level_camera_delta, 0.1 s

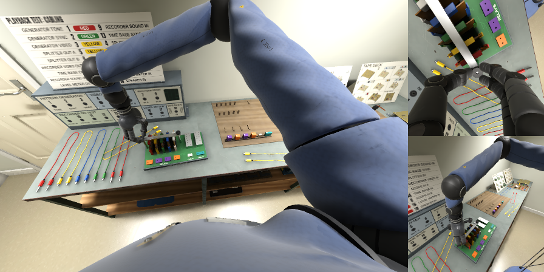R -337 575 448, 1 100 0, -40 1 -92, 12, tips 0 -18 176, 15 16 178, -15 18 178. Base. Head -7 52. Camera 713, 0 79 62, 100 0 0

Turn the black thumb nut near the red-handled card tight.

R501502499500551500488t500512495i500491497m500492497 B500500500
